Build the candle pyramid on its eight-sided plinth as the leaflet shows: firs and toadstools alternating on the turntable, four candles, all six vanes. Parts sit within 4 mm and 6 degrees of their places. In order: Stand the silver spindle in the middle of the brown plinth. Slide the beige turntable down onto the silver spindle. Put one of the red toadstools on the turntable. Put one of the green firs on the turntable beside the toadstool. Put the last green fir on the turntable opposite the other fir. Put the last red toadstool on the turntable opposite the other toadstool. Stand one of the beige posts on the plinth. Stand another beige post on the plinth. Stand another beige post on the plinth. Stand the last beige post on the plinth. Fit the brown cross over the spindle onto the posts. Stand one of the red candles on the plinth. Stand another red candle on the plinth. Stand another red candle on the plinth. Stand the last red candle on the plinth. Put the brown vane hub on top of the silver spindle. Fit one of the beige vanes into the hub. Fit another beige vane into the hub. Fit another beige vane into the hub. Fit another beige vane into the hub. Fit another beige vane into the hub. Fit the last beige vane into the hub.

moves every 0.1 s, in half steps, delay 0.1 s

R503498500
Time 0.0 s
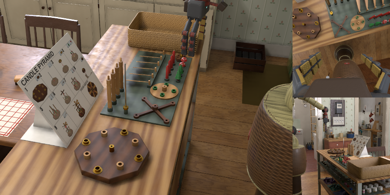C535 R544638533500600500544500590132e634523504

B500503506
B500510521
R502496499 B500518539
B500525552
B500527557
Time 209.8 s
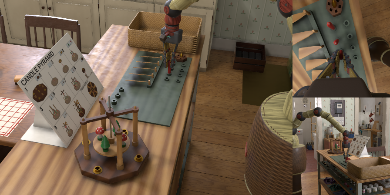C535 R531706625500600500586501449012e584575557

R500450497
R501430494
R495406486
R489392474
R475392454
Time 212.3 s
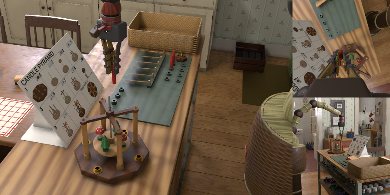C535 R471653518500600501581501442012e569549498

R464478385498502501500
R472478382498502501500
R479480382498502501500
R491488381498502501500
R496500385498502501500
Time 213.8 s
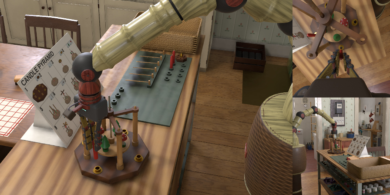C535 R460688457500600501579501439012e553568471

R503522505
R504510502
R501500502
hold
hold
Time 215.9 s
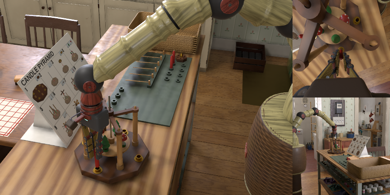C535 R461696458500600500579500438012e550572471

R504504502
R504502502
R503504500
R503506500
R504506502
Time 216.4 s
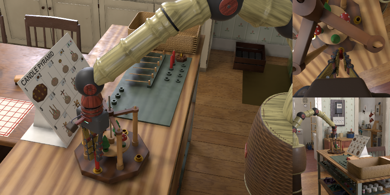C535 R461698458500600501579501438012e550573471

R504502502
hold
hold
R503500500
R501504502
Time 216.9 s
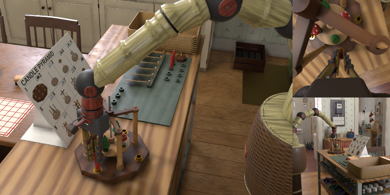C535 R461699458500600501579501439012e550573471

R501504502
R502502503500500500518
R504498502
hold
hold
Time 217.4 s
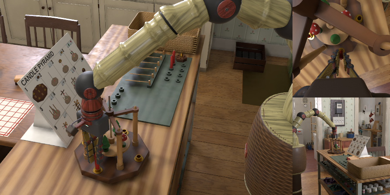C535 R461701458500600501579501439012e549574471

hold
hold
hold
hold
hold
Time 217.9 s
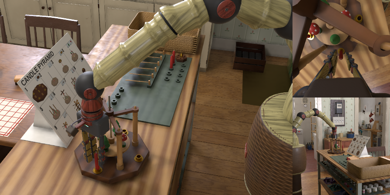C535 R461701458500600501579501438030e549574471

hold
R503486500
R503472500
R501448502
R504426502
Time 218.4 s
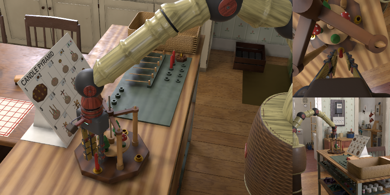C535 R461697458500600501579501438030e550573471

R502400503
R504384502
R504374502
R505372507
R510374520499496498500
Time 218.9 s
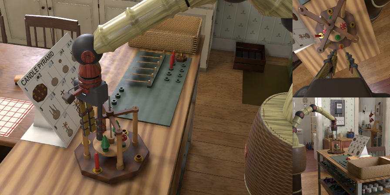C535 R461669458499600501579501439030e558561472

R517384537499492498500
R528406563500488500500
R539430585500484500500
R546458602499482498500
R549480613500480497500
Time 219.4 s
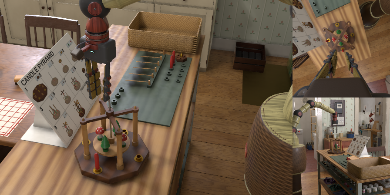C535 R467645473499600500585501447030e569548479

R552498618502478499500
R552504618502478499500
R554504616502478499500
R552504618500478500500
R552504618500478500500
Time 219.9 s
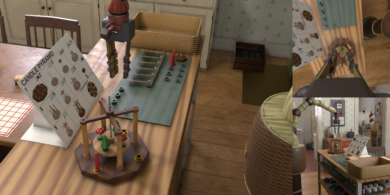C535 R479645501500600500593500463030e579542491

R552508618502478499500
R551510616502478499500
R551514616502478499500
R552516618502478499500
R552520618502478499500
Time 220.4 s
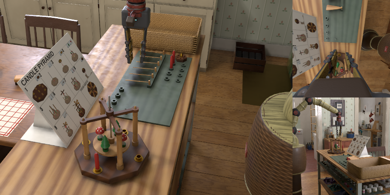C535 R492648533499600499599500483030e585540503

R551522616502478499500
R552526613503480500500
R550530612503480500500
R550532612502478499500
R549534610502478499500
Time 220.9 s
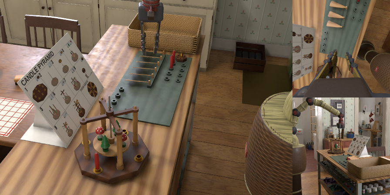C535 R505655564500600500600500503030e587542515

R549538610502480499500
R548538608503480500500
R547540607501480502500
R547540607501480502500
R548542608503478500500
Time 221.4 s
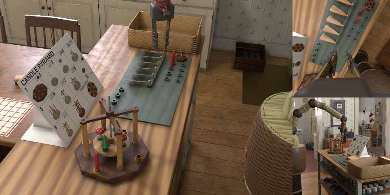C535 R518667597500600499597501524030e587550532

R547540607503478500500
R547542604502480499500
R545548601502480499500
R542556596503482500500
R533558577503486500500
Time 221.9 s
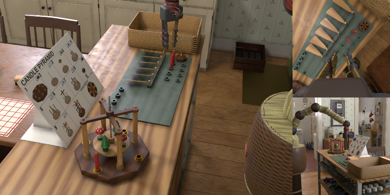C535 R530680627500600498591501543030e588563550

R526556553503490500500
R514548530504492499500
R505534511
R503520500
R500508497
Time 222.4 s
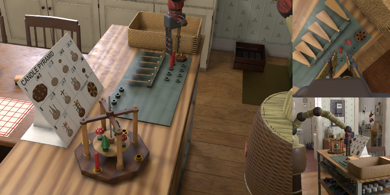C535 R535694638500600500587500549030e587574561

hold
hold
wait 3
R501496494
R501496492
hold
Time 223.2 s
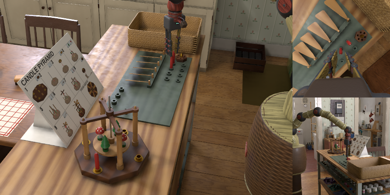C535 R535695638500600500587500549030e587575561

hold
hold
R502496499
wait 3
R502504499
R502514499
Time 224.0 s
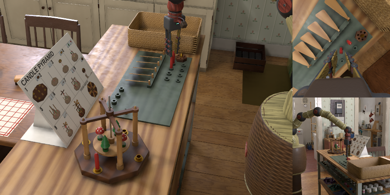C535 R535695637500600500587500549030e587575561

R502528499498500501500
R500538500
R502538499
R502526499501498502500
R502512496
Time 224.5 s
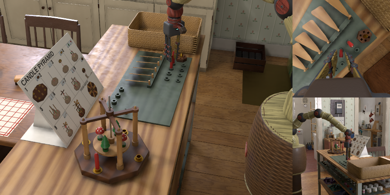C535 R534703638500600499587500549030e586580563

R502504496
hold
hold
R502496499500500500470
hold
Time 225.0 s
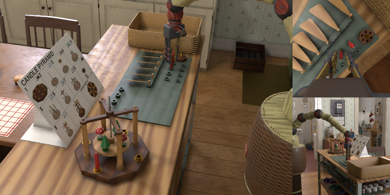C535 R534706638500600499587501550030e586581564

hold
hold
hold
hold
hold
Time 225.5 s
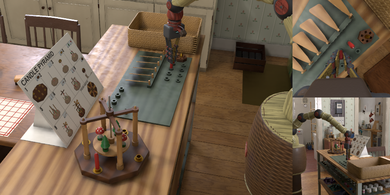C535 R535706638500600499587501550012e586581564

hold
hold
hold
hold
hold
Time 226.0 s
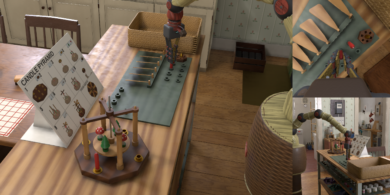C535 R535706638500600499587501550011e586581564

R500486497
R499472496
R497452490
R494440477500498500500
R484440450500494500500
R471448422500488500500
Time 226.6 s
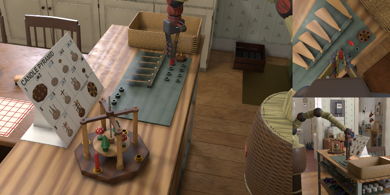C535 R534699637499600500587501550011e587576561

R459462399500486500500
R454474388499484498500
R452484385499484498500
R453488383498484501500
R453490383498484501500
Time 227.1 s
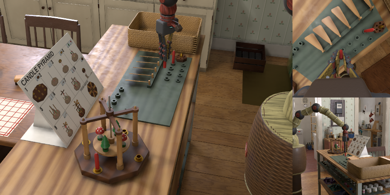C535 R523689610500600501579500561011e584563545

R455490382498482501500
R453490383498482501500
R453488383497484500500
R452490382497484500500
R452492382498484501500
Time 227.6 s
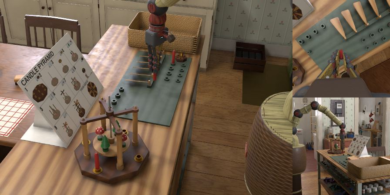C535 R510687579500600500569500572011e579556529

R453490383498484501500
R453488383498484501500
R453488383498482501500
R453490383498482501500
R453492383499484498500
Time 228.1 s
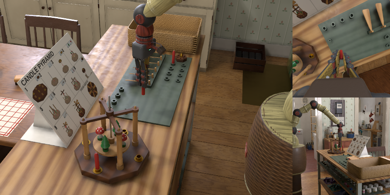C535 R499686551500600500558500581011e575552513

R452492385499484498500
R453500386498484501500
R455508392497484502500
R463520411498486501500
R472530434498490501500
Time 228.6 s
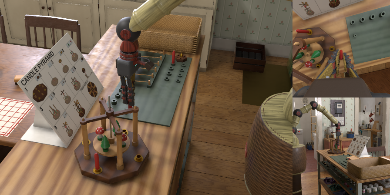C535 R485686516500600500544500590011e568554499

R486536460498494501500
R494530485
R500518497
R503508500
hold
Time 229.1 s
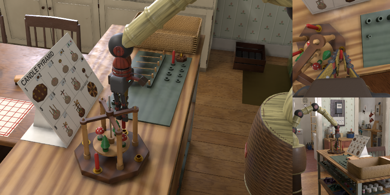C535 R481694506500600500539500592011e563559495

hold
hold
hold
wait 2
R503496505
R505496507
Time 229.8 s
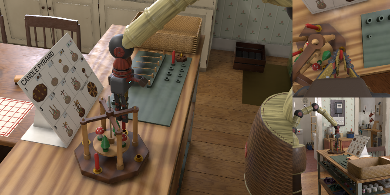C535 R481694506500600500539500592011e563559495

hold
R502498503
hold
hold
hold
hold
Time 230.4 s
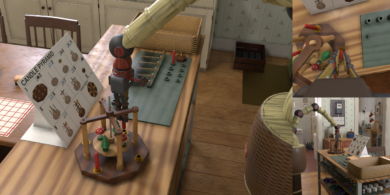C535 R481695507500600500539500592011e562559496

hold
R504500502
R505506504
R505510504
R504510502
R503506500
R503506500
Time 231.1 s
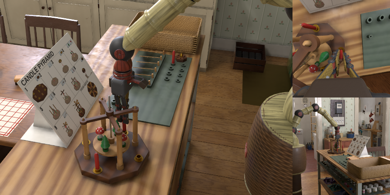C535 R481697507500600500539500592011e562560496

R503506500
R503506500
hold
hold
hold
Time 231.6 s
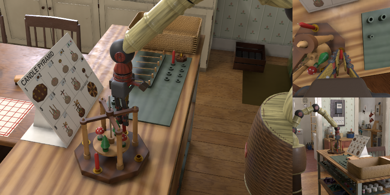C535 R481699507500600500539500592011e561562496

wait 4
R503500500
R503502500
R503504500
R503504500498500501519
hold
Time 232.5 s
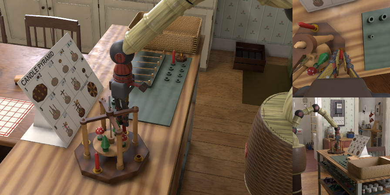C535 R481700507500600500539500592011e560562496

hold
hold
hold
hold
hold
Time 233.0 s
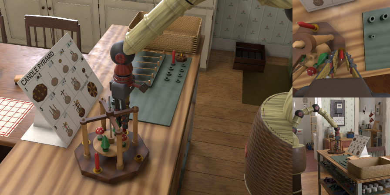C535 R481701507500600500539501592025e561562496

hold
hold
hold
hold
hold
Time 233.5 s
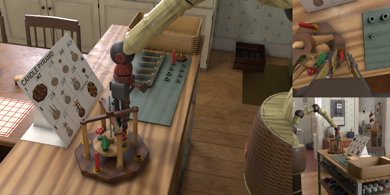C535 R481701507500600500539501592030e560562496

hold
hold
hold
hold
hold
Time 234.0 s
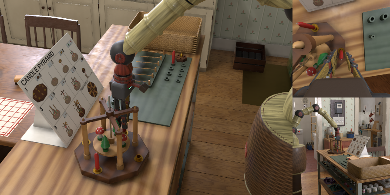C535 R481701507500600500539501592030e560562496

R503486500
R503472500
R504450502
R505434507
R511430526
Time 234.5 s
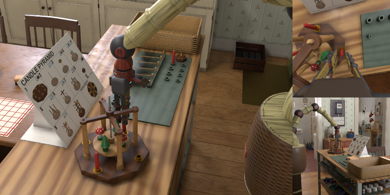C535 R481695507499600500539501592030e563559496

R522438548
R534456579499502498500
R542470603
R549484617500504500500
R552492620
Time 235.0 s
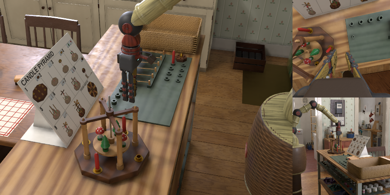C535 R488682526499600499540501592030e571552502

R553498619502504499500
R552498620
R552500620502502499500
R553500619502504499500
R552500618
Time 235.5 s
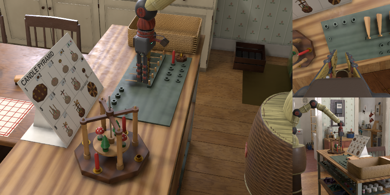C535 R502682558499600499543501590030e577551517

R551500619503504500500
R551500619
R551500619502502499500
R551500619502504499500
R549500617
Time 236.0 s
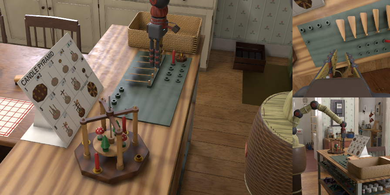C535 R513682587499600499545501589030e582555532

R551500616503504500500
R549498617
R551498616502502499500
R551500616502504499500
R550506614
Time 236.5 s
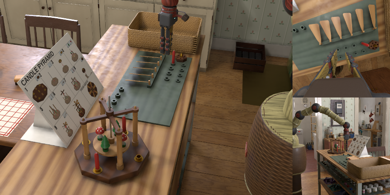C535 R528683623500600498548502588030e586564549

R546514609503502500500
R541526591503502500500
R531536571
R519538540503502500500
R507532517
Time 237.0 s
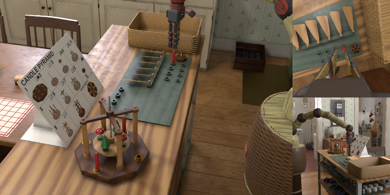C535 R538690649499600499550502587030e589578566

R501518502
R502508496
hold
hold
hold
hold
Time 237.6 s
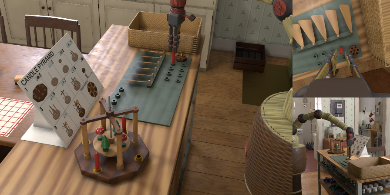C535 R538695650499600500550501586030e589582568

hold
R500496493
hold
hold
hold
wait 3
